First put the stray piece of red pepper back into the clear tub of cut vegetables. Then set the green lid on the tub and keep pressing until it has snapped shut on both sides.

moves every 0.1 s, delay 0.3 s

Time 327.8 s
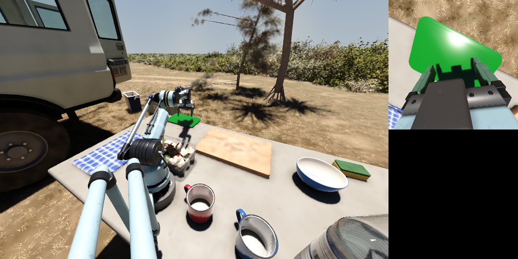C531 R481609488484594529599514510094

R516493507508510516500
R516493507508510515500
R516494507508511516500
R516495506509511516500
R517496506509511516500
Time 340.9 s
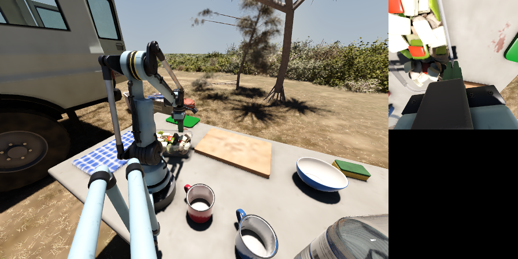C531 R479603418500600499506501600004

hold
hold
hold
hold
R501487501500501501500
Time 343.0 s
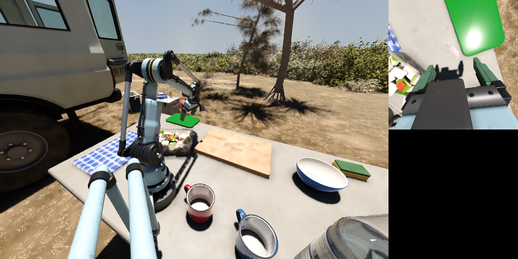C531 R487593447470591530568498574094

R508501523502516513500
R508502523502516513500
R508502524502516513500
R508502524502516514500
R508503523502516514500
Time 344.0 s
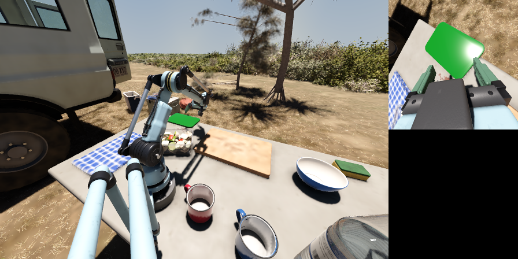C531 R495595471457570557590532529094

R509505523501514515500
R509505522501514516500
R508505522501513516500
R508506522501513516500
R508506522501512516500
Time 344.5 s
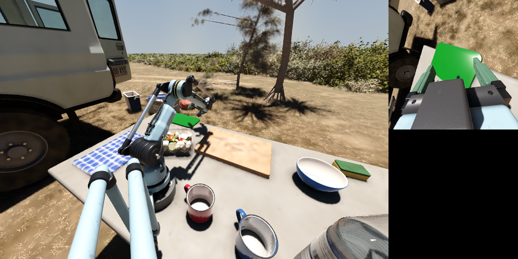C531 R499598482455557569583555508094

R509507521501512516500
R509508521501512517500
R509509521501512517500
R508510521501511516500
R506517516501508513500
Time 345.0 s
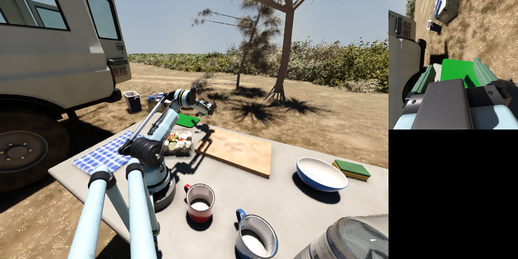C531 R503601493457544579564576492094

R503525510501506509500
R501529504
R499527501500500501500
R499518499
hold
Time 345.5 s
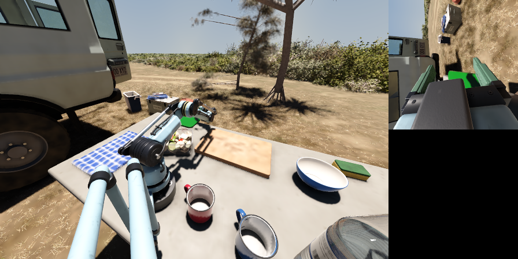C531 R506609501461533586544589486094

hold
hold
R498500499500498500500
R495500498500497500500
R494500497500496499500
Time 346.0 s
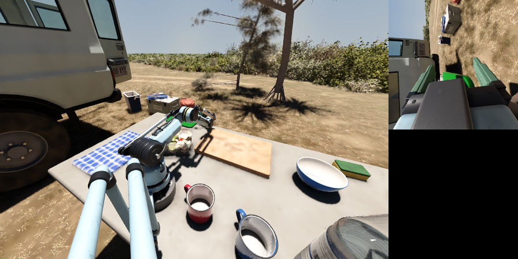C531 R506615501460533585543589486094

R494500497500496499500
R493500497499496500500
R493501497499497500500
R492501496499497500500
R492501496499498501500
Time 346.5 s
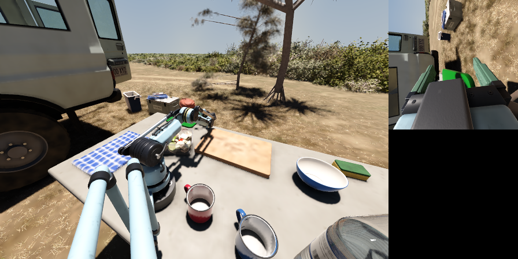C531 R504615500454533583545588489094

hold
R495500498
R496497499
R497494499499503504500
R498491499499504506500
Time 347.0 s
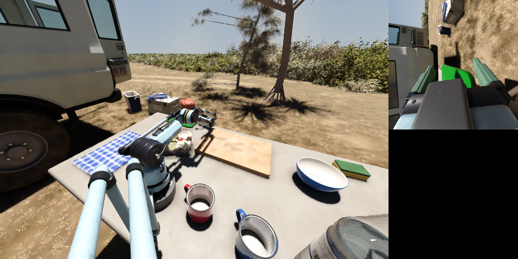C531 R502615499450534580547588493094

R502490500501504506500
R502491500502504506500
R502491500503503506500
R502491500502502507500
R502490500503501507500
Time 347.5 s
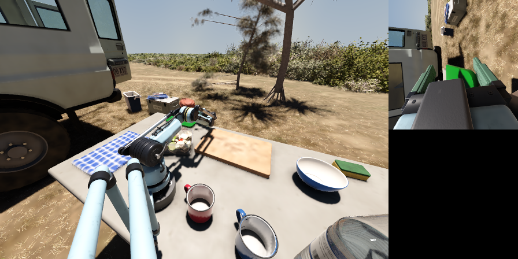C531 R502611498450529582540591492094

R502490500503501506500
R502490500503502506500
R502490500502502506500
R502491499502501506500
hold
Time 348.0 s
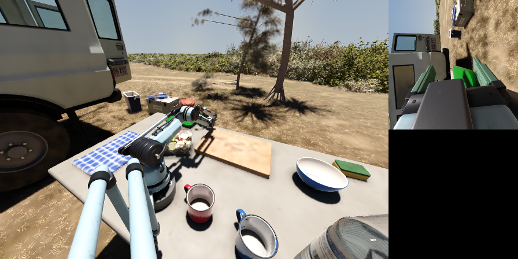C531 R503607498450519584529595496094

R500498500
hold
hold
hold
R500500500500500500493
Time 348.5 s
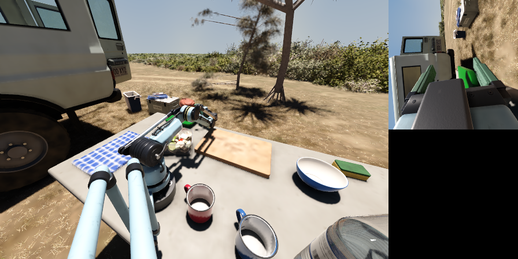C531 R503604498450515585524597497094

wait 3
R500500500500500500493
R500500500500500500493
R500500500500500500493
R500500500500500500493
R500500500500500500493
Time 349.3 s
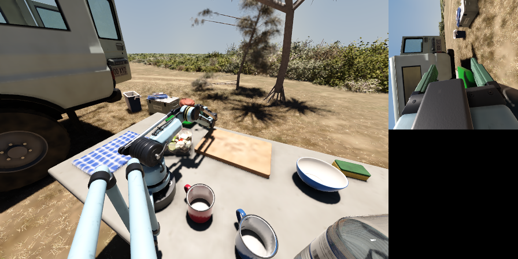C531 R503604498450515585524597497080

R500500500500500500493
R500500500500500500493
R500500500500500500493
R500500500500500500493
R500500500500500500493
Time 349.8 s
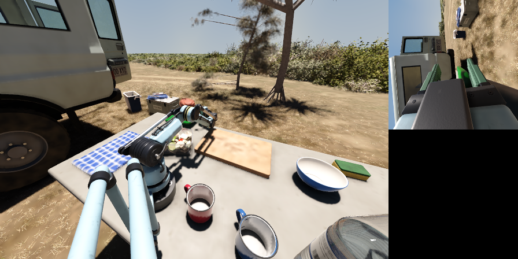C531 R503604498450515585524597497062

R500500500500500500493
R500500500500500500493
R500500500500500500493
R500500500500500500493
R500500500500500500493
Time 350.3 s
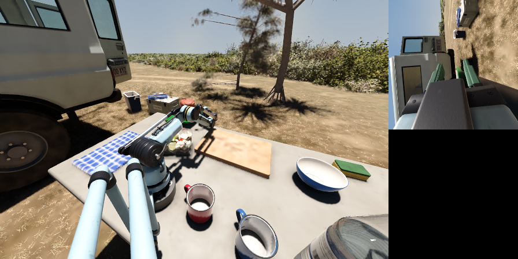C531 R503604498450515585524597497045

R500500500500500500493
R500500500500500500493
R500500500500500500493
R500500500500500500493
R500500500500500500493
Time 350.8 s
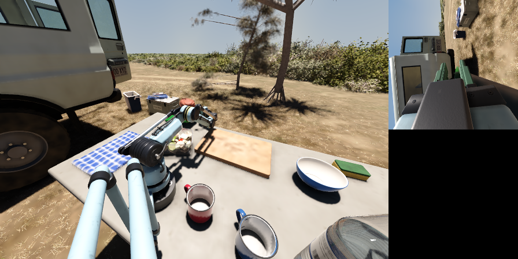C531 R503604498450515585524597497027

R500500500500500500493
hold
R500500500500500500493
hold
hold
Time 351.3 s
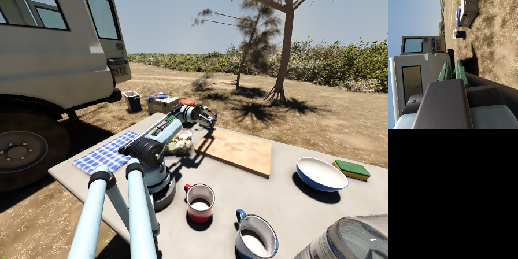C531 R503604498450515585524597497016

R500500500500500500504
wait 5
R500492497500499502500
R499485493501498505500
R498481484501496508500
R496482475501495511500
R496482468500494512500
R496483466500493512500
R497485469501494510500
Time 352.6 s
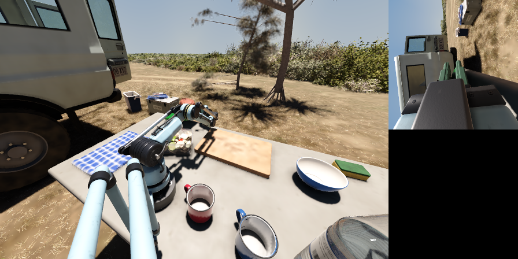C531 R503600495447511584519598498016

R498489475501495509500
R499493485
hold
hold
hold
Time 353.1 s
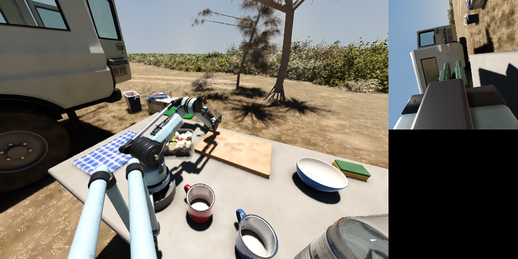C531 R501592479438499578499600500016

R497500489500498501500
R494501476499495501500
R492501461499492500500
R490501452499490500500
R490500447499489501500
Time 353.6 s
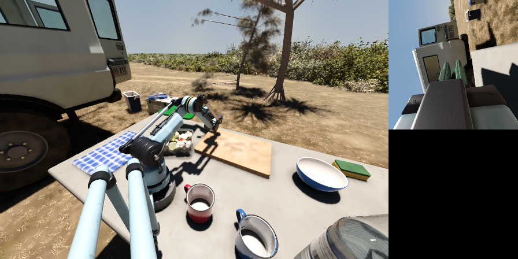C531 R500591476436499577498600500016

R489500446499489501500
R489501446499488501500
R489501445499488500500
R489502446499489500500
R490503448500490500500
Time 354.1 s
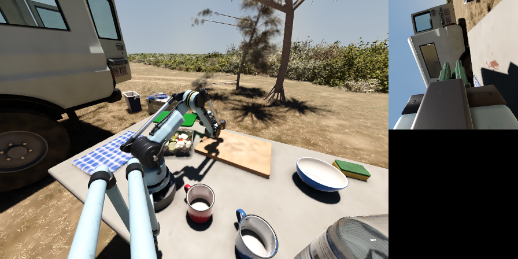C531 R495592449423499564498600498016

R492505459500493501500
R494506470500495501500
R497504484
hold
R500500499
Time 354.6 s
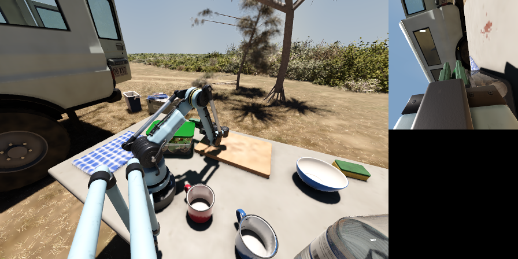C531 R491594427415499553497600497016

hold
hold
R500505500
R500510500
R500513500
R500512500
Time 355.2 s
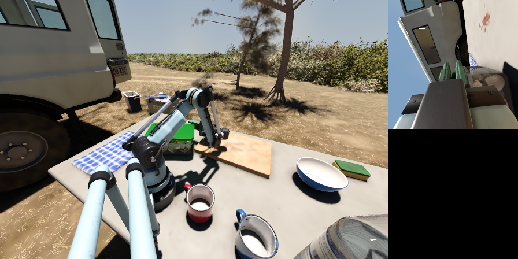C531 R490594425415499552497600497016

R500510499
R500508499500501499500
R499505499
R499503499501500499500
R500502499502500499500
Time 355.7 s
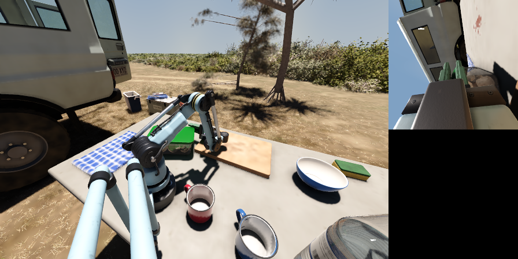C531 R490600425415499552497600497016

R500502499502500499500
hold
hold
hold
R500500500500500500512
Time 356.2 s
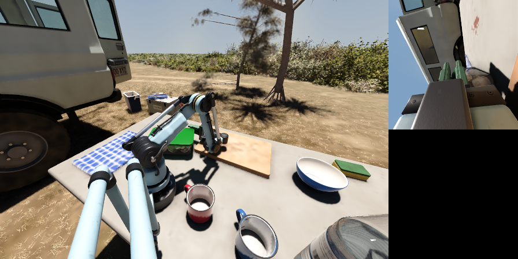C531 R490601425415500553499600499016

hold
hold
hold
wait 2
R503500506
R509500515
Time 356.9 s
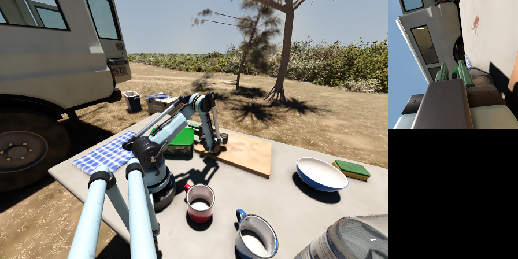C531 R490601425415500553499600499028

R511496518498500497500
R508488513495500491500
R504480506492500486500
R501477501490500484500
R498480497490500483500
R494486493490500483500
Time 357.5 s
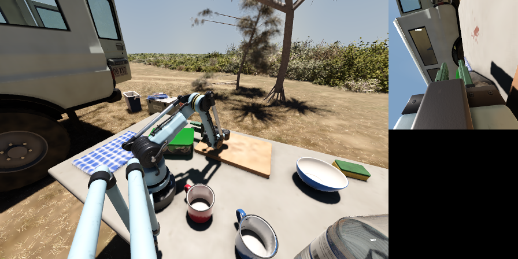C531 R494598430415508552507600495028

R490493490489500483500
R486499487489500483500
R483502485489500483500
R483503484490500483500
R484503484490500483500
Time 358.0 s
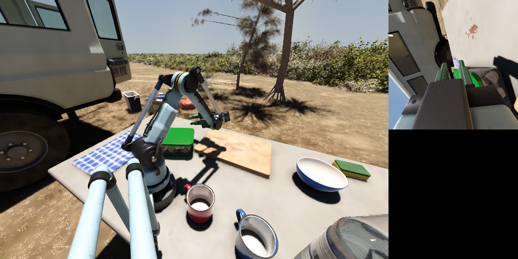C531 R492591428421538548532592479028

R484503484489500483500
R484503484489500483500
R484503483489500483500
R485503483489500483500
R485502484489500483500
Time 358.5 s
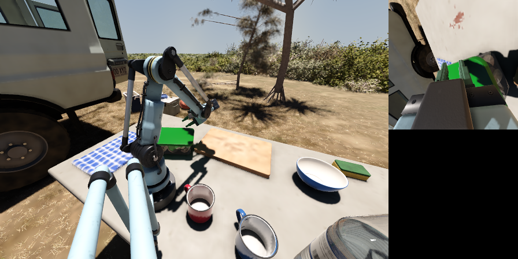C531 R483592420439570537559571462028

R485501484490499483500
R485501483490499483500
R485501483489500483500
R485501483489500483500
R486501483489500484500
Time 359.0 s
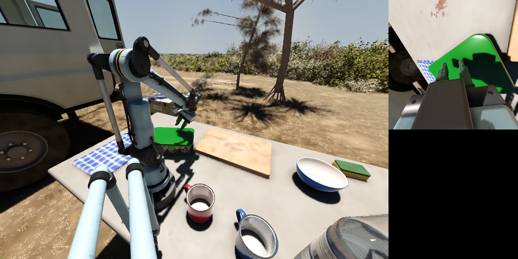C531 R475593411464590522577543452028

R486501483490500484500
R488503486491500487500
R492507491494500491500
R496513495497500495500
R498516498
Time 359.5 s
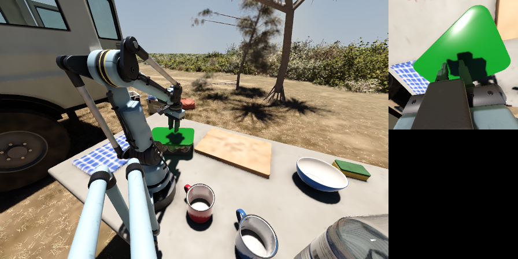C531 R468594403491600505584510447028

R499514499
hold
R500503500
hold
hold
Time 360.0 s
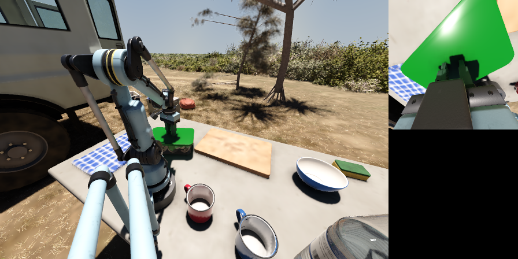C531 R466599401498600501585502447028

hold
hold
R500506500
R500509500
R500512500
R500515500500500501500
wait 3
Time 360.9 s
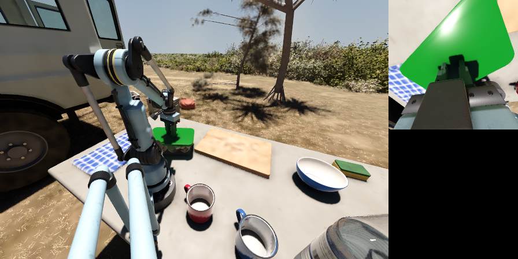C531 R466600401499600500585501447028

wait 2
R499502500
R497490500501500502500
R486484500501500508500
R474483501501500515500
R466489501502500519500
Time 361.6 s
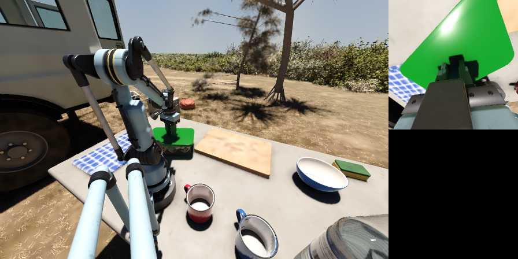C531 R466599401498600500585502447028

R464493501502500520500
R464495500502500519500
R466497501502500518500
R476506500502500513500
R487515500501500507500
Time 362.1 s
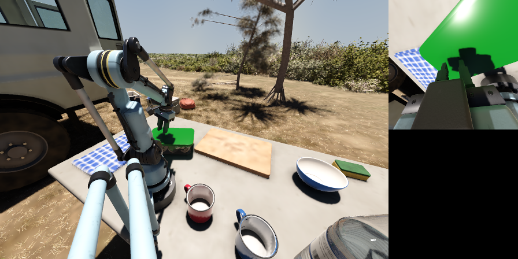C531 R451593401470595503581527447028

R495518500
R499515500
R500510500
R500507500
R502496500
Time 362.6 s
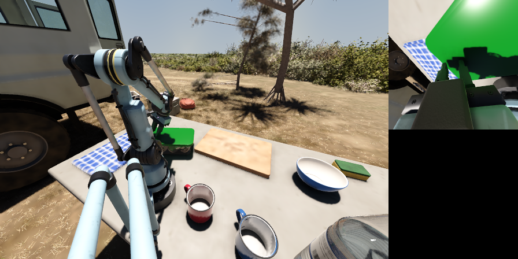C531 R444598401459591504577537448027

R507485500500500498500
R527485500499500492500
R549493499499500486500
R563500498498500482500
R565503497498500481500
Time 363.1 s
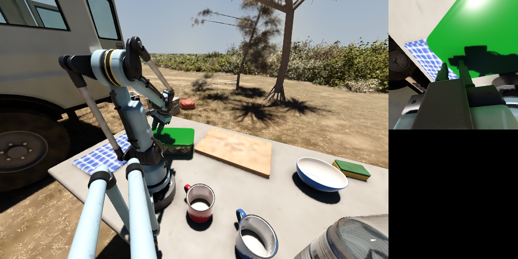C531 R448594401462593504578534448028

R566504498497500480500
R561505498498500481500
R546511498498500486500
R526518499499500491500
R512520500
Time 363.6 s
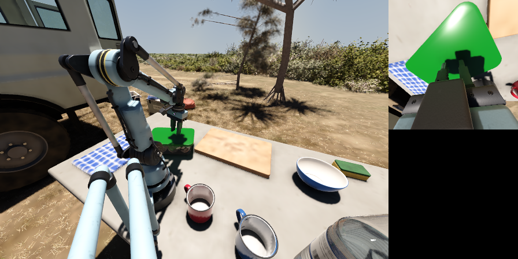C531 R479595401492600501585507447028

R504516500
R501511500
hold
hold
hold
hold
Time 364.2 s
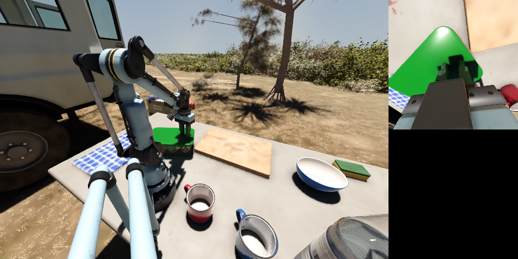C531 R486600400500600500585500447028

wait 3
R500497500500499500540
R496485500500498500540
R482484501500491500540
R466492501500485500540
R461501501500482500540
R467506501500485500540
R480512501500490500537
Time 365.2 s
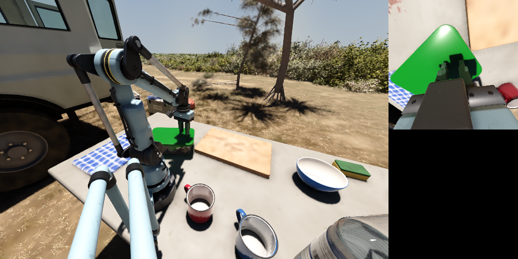C531 R481596401500600500589500454034

R492516500
R499512500
R499505498
R497505491500504500500
R494505483500508500500
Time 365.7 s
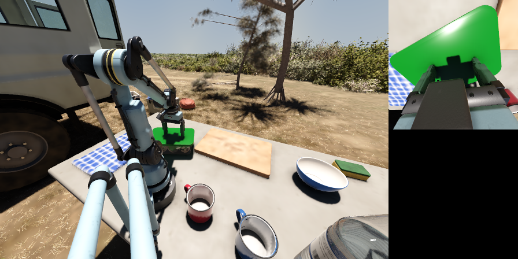C531 R470600401500600500596500471092

R493505476500511500500
R493505473500511500500
R495505472499512500500
R497505473499512500500
R500505473499513500500
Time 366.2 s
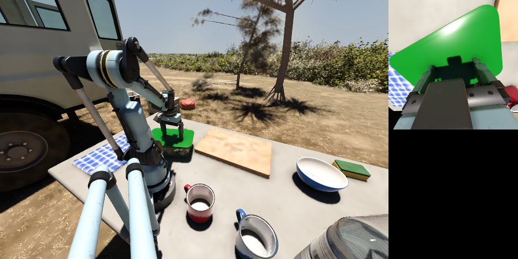C531 R468600395500600501592500461092

R503505474499512500500
R505505475499512500500
R507505476499512500500
R509505478500512500500
R509505481500510500500
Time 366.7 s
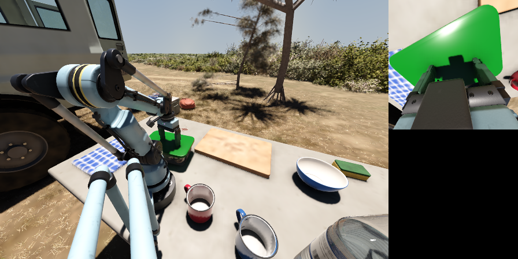C531 R468600383500600500583500444092

R506505488499507500500
hold
hold
R501492498500501500500
R502477500
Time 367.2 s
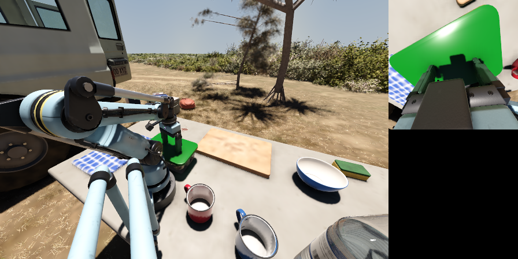C531 R471600375500600500574500432092

R506459505
R511449510
R515446514
R518449517
R516458515
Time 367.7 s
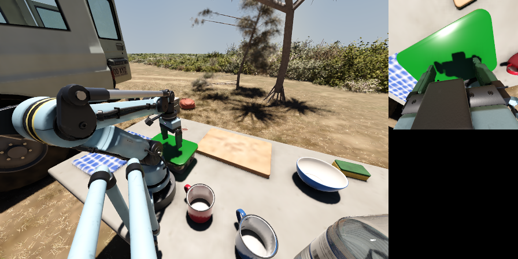C531 R473589376500600500573500432092

R513468511
R507482506
R503493503
hold
hold
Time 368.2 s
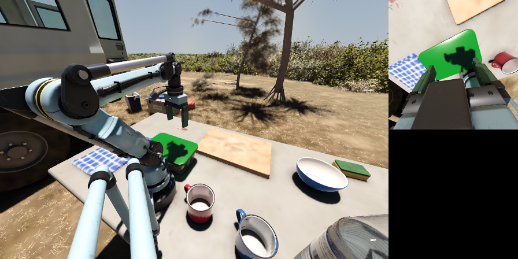C531 R480568383500600500573500432092

hold
hold
hold
hold
hold
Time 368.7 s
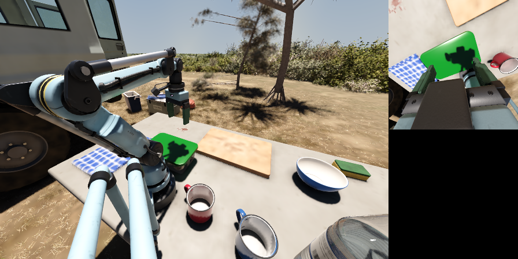C531 R480567383500600500573500432092

hold
hold
hold
hold
hold
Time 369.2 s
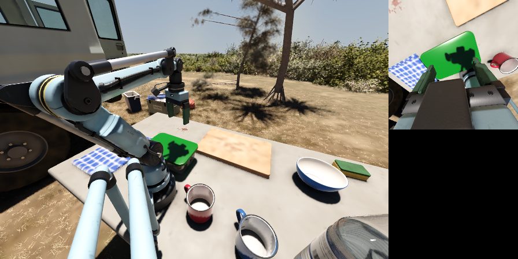C531 R480567383500600500573500432092

done
